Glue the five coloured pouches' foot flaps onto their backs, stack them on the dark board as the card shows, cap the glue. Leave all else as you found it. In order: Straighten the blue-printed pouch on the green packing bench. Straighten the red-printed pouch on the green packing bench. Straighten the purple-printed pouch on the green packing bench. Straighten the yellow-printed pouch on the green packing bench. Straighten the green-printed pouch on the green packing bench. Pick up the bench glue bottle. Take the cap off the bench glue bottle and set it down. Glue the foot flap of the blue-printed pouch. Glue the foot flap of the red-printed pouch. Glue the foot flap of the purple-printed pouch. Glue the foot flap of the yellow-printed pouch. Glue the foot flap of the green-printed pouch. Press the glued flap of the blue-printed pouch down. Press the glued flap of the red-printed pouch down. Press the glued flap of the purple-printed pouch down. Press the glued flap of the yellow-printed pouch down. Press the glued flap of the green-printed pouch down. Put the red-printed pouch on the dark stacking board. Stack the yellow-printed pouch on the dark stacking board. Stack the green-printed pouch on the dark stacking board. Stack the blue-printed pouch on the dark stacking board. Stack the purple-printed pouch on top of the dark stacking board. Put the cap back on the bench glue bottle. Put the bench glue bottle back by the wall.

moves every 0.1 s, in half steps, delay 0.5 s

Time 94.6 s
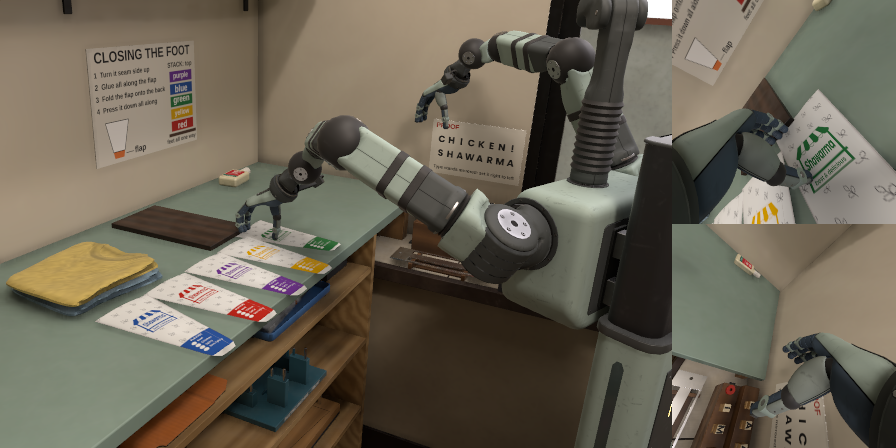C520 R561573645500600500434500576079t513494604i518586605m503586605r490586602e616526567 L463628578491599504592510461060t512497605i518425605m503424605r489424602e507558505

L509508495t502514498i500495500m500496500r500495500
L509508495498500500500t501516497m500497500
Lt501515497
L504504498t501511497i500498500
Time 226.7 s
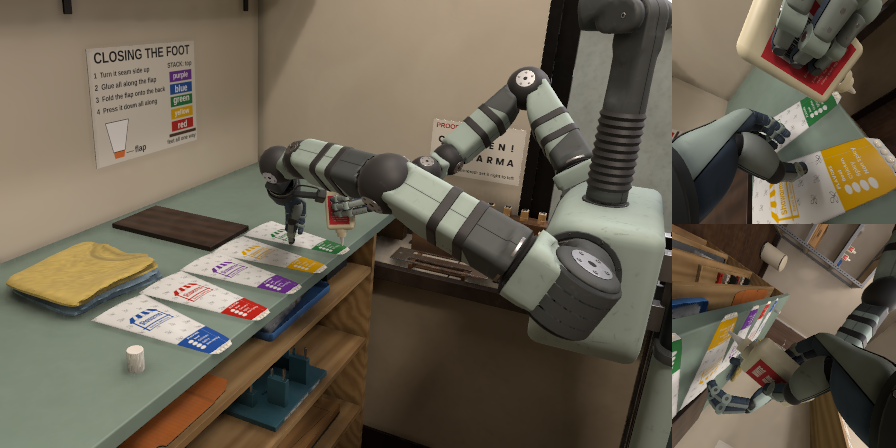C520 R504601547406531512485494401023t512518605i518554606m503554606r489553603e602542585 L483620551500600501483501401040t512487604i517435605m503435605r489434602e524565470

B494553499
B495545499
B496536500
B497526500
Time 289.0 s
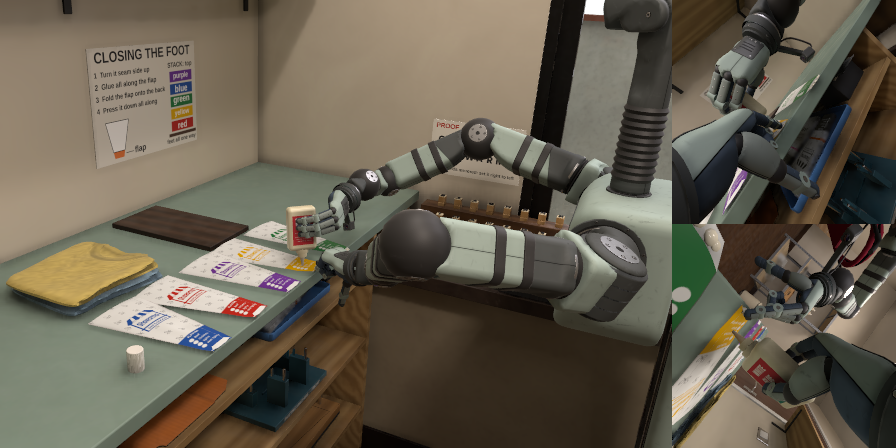C520 R487610541409524467534498406023t512518605i517554606m503553605r489552603e581570587 L504635532470586540551550430060t512510603i513412604m505463563r491466555e531572431

L491508505
L498512502
L500516500
L502510500
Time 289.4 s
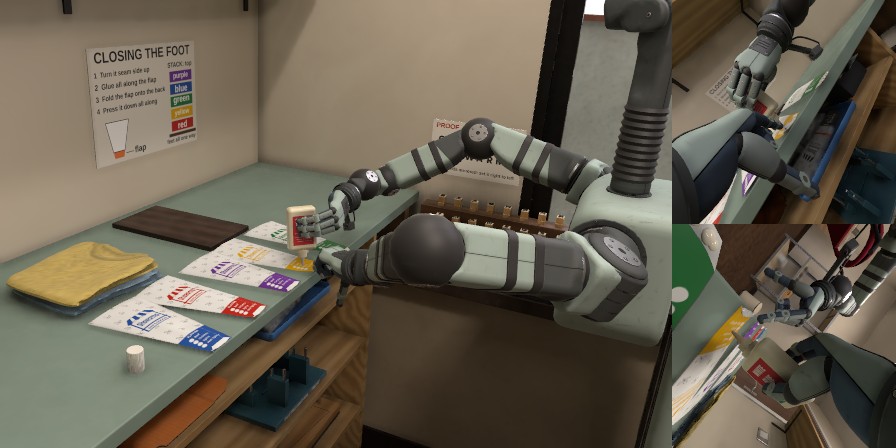C520 R487610541409524467534498406023t512518605i517554605m503553605r489552603e581570587 L503633526470586540551550430060t512510603i513412604m505463563r491466555e534571425

hold
hold
hold
hold
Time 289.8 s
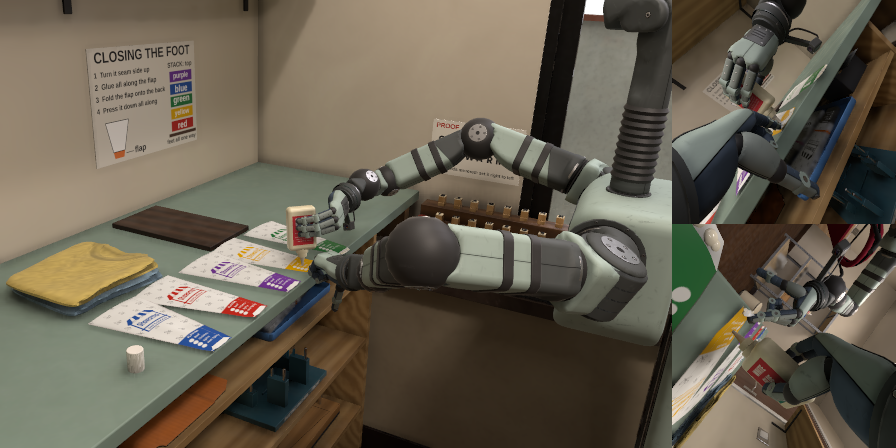C520 R487610541409524467534498406023t512518605i517554606m503553605r489552603e581570587 L501635526470586541551550430060t512510603i513412604m505463563r491466555e533572426

hold
L502496502e500500500
L502486502
L503490506i500501500
L507498509
L505508507i500498500
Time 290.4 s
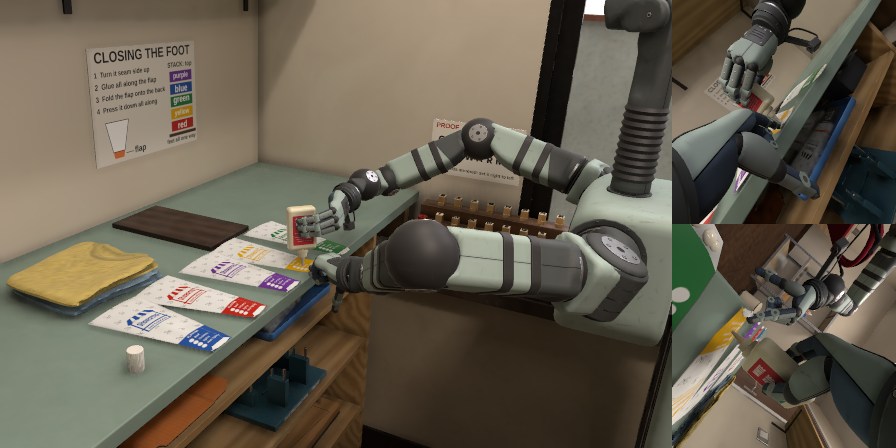C520 R487610541409524467534498406023t512518605i517554605m503553605r489552603e581571587 L501636526470586541551551431061t512510603i513410604m505463563r491466555e533573426

L504512502
L502512500i500497499
L502504500
L500492502i501501501
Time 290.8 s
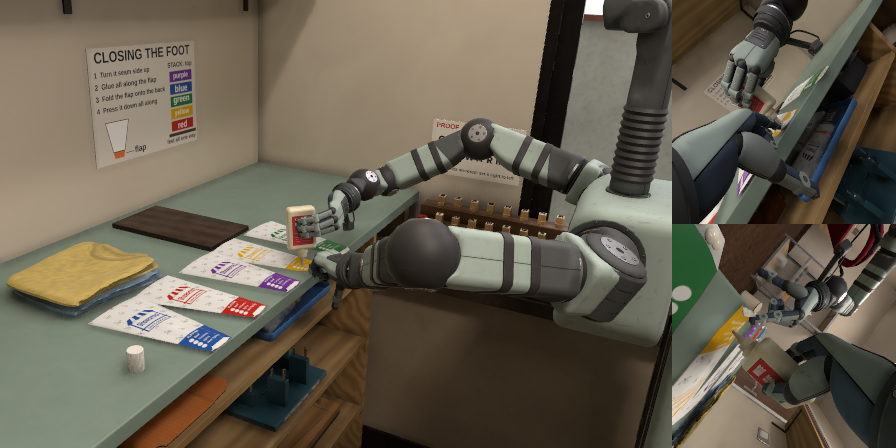C520 R487610541409524467534498406023t512518605i517554605m503553605r489552603e581571587 L501634527470586541551550430060t512510603i513413604m505463563r491466555e533572426

L502484504
L503488508
L507500511i500501500
Rt501516496 L505510507
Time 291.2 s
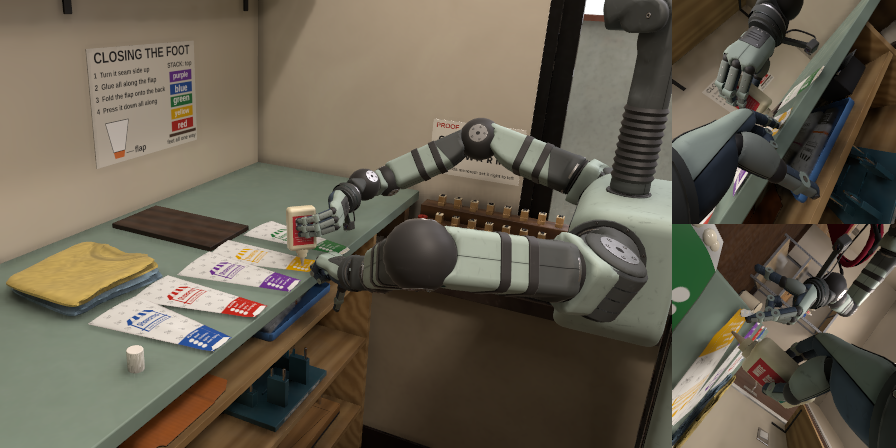C520 R487610541409524467534498406023t512518605i517554605m503553605r489552603e581570587 L502636528470586541551551430062t512510603i512409603m505463563r491466555e532573427

L504512502
L502510500
L502504500
L500496500
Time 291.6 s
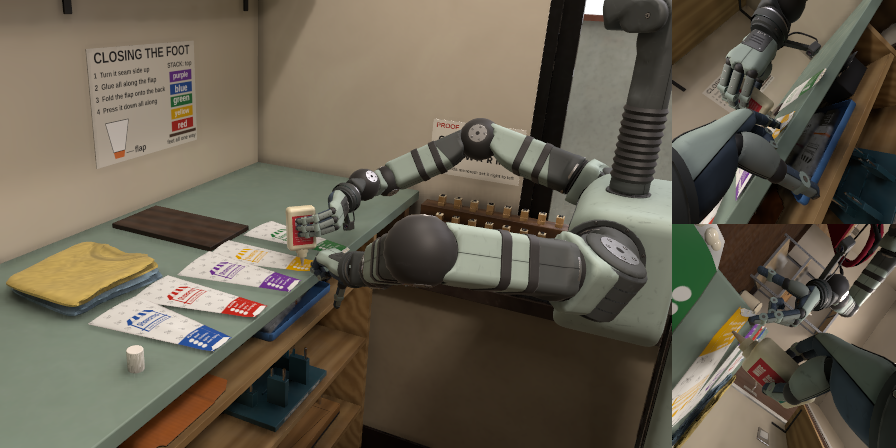C520 R487610541409524467534498406023t512518605i517554605m503553605r489552603e581571587 L502634528470587540551550430061t512510603i513410604m505463563r491466555e533572427

L502486500
L506478501i500503501
R504498500 L513476495
R504484500 L534476485i500500501
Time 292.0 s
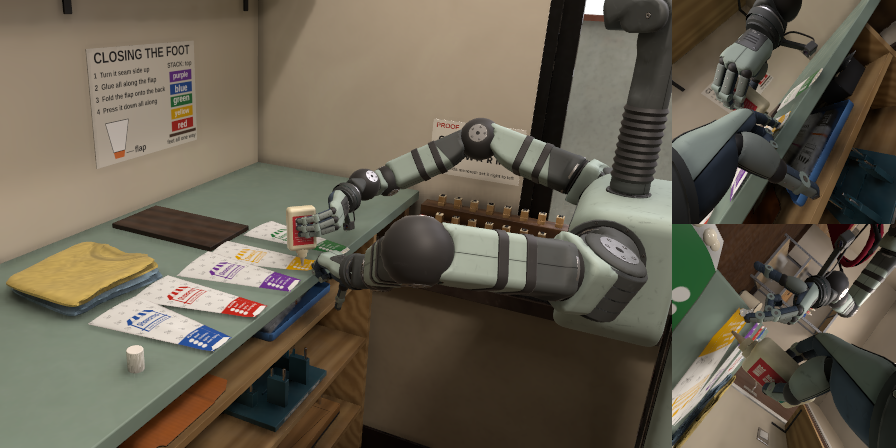C520 R487610541409524467534498406023t512518605i517554606m503553605r489552603e581570587 L502636529470586541551551431062t512510603i512409603m505463563r491466555e532573429

R502470500 L552482477i500499500
R502470498 L540488482
L517494494
hold
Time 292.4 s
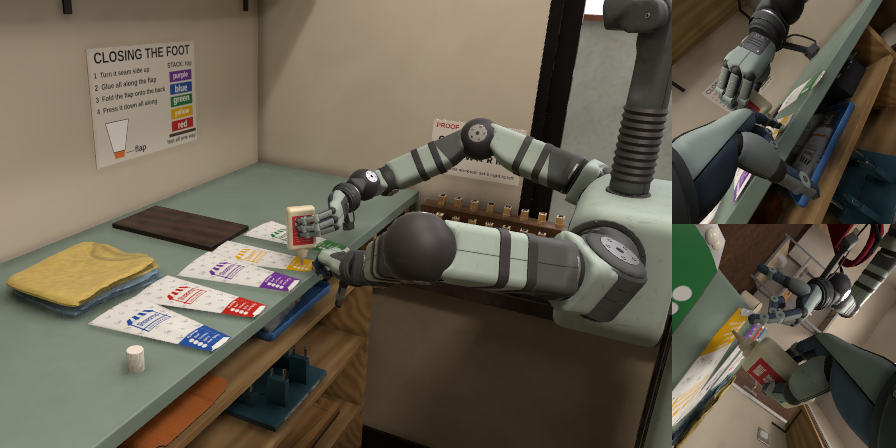C520 R487610541409524467534498406023t512518605i517554606m503553605r489552603e581571587 L503634529470586540551550430061t512510603i513411603m505463563r491466555e532571428

hold
hold
hold
R502500500500488502500 L499502510500488500500
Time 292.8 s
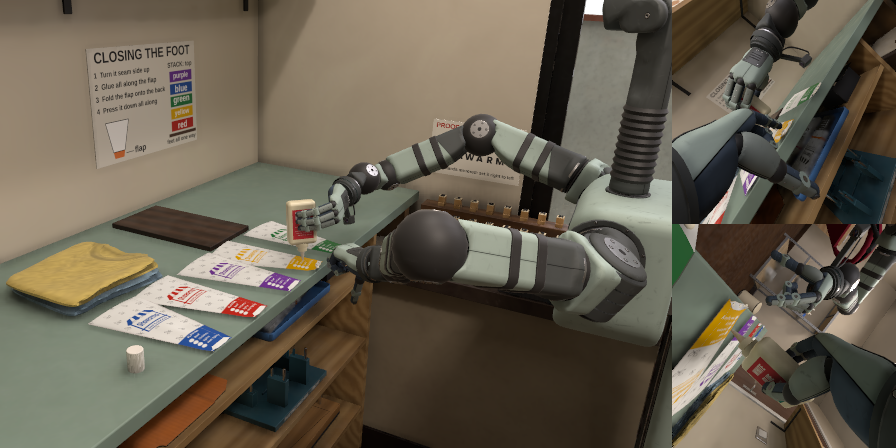C520 R487606541409524467534498406023t513518605i517554606m504553605r489552603e582568586 L510630525470586540551550430061t512510603i513411604m505463563r491466555e535569424

R498504502500476502500 L496508522500476500500e481490556
R496508504500472500500 L495512530500472500500e479486574
R497508506500474500500 L493508528500474500500e483486577
R501510506500486500500 L490504517500484500500e491490551
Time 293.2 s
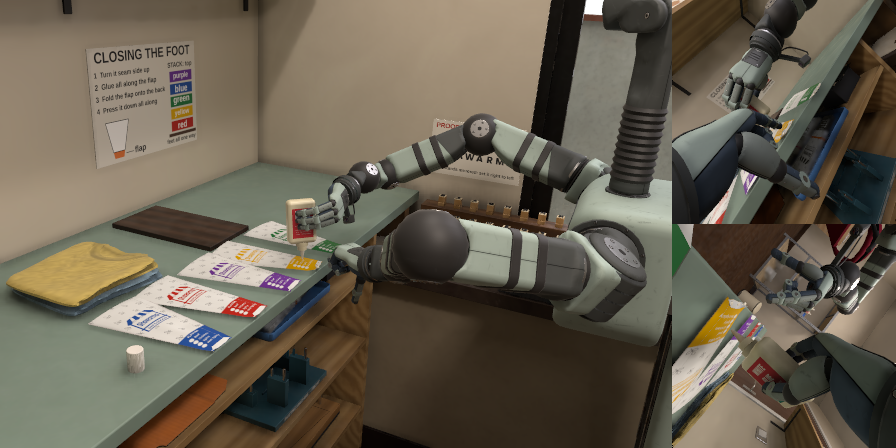C520 R487606541409524467534498406023t513518605i517554606m504553605r489552603e582568586 L510630526470587540551550430061t512510603i513411604m505463563r491466555e535569424

R504510504 L487502507e496500520
R504506498 L488504501
R504506498 L490506501
R504504498 L492506503
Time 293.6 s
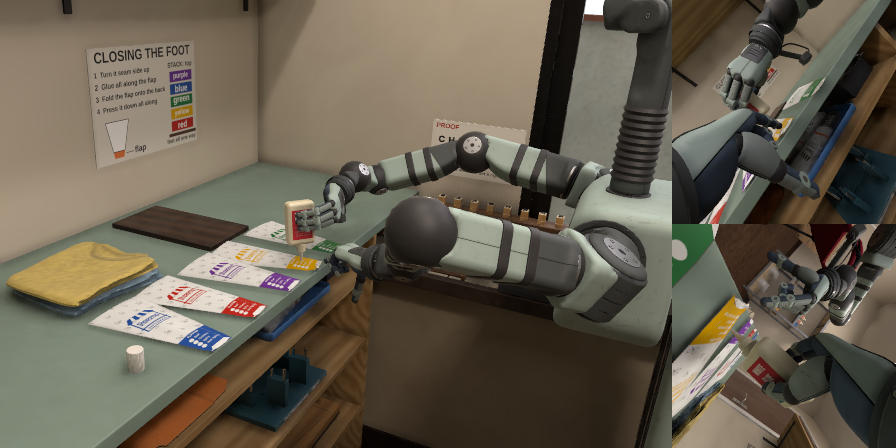C520 R486607541414524454547498412023t513518605i517554606m504553605r489552603e578581585 L509632529465587536561550438061t512510603i513411604m505463563r491466555e532567433

L496506502
L498510500
L500516500
hold
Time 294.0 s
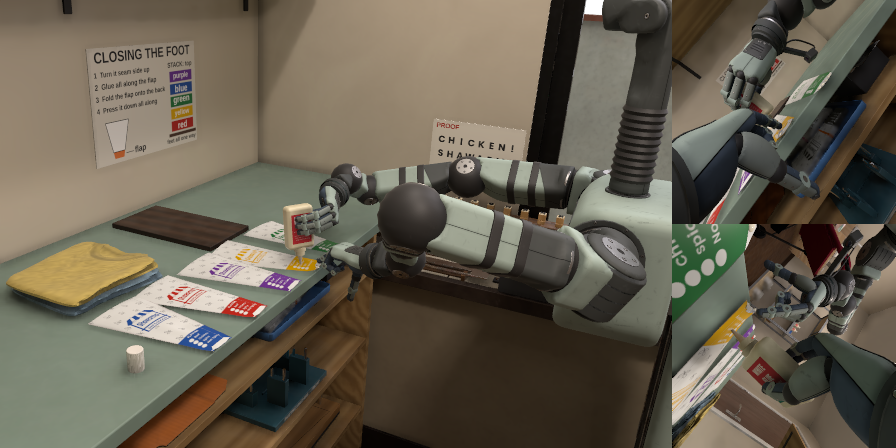C520 R486609541418524449552498415023t513518605i517554606m504553605r489552603e576591582 L506633531463587533565550442061t512510603i513411604m505463563r491466555e531566440

hold
L502492500i500503501
L502480496
L509478487
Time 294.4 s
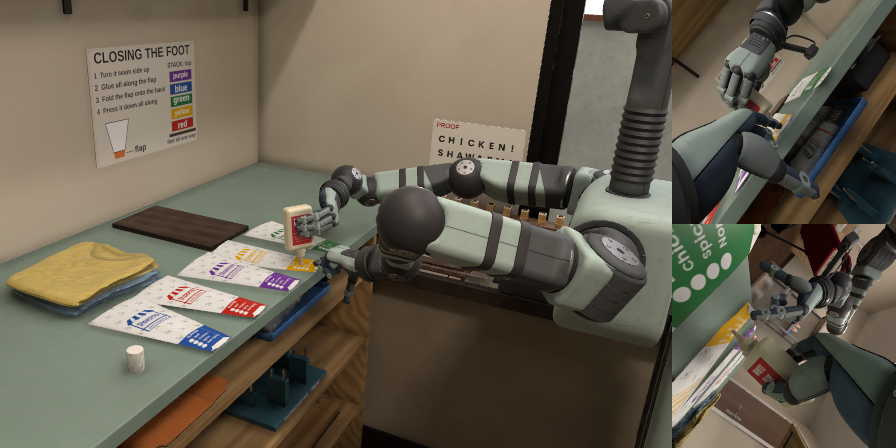C520 R486610541417524449552498415023t513518605i517554606m504553605r489552603e576592582 L505635532463587533565550442061t512510603i513411604m505463563r491466555e530567440

L512482479
L503496484i500499500
L490508495
L488510503
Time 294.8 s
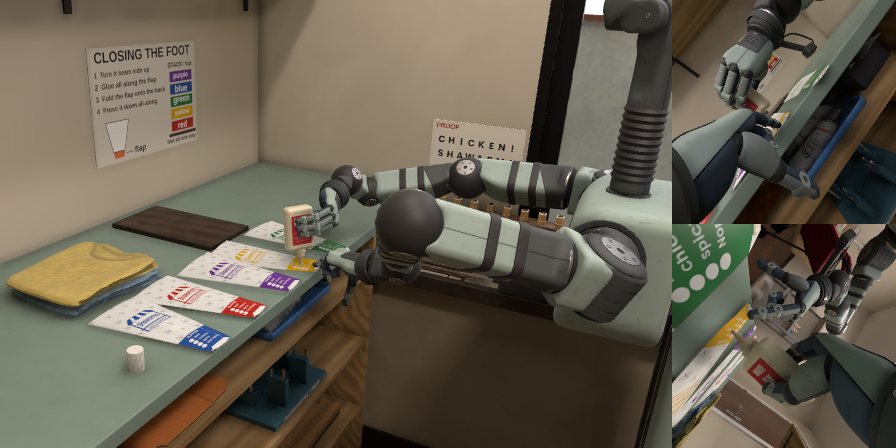C520 R486610541417524449552498415023t513518605i517554606m504553605r489552603e576592582 L505635532463587533565550442062t512510603i513409603m505463563r491466555e530568440

L492508503
L498510502
L500514500
L502510500
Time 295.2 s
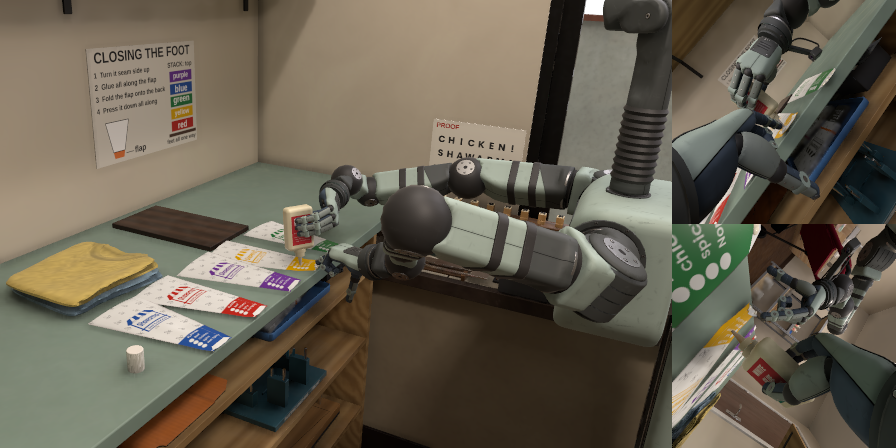C520 R486610541417524449552498415023t513518605i517554606m504553605r489553603e576592582 L506632529463587533565550442061t512510603i513411604m505463563r491466555e532566436

L502504500
L502494500i500502501
L502484502i501503501
L503488506e499498506
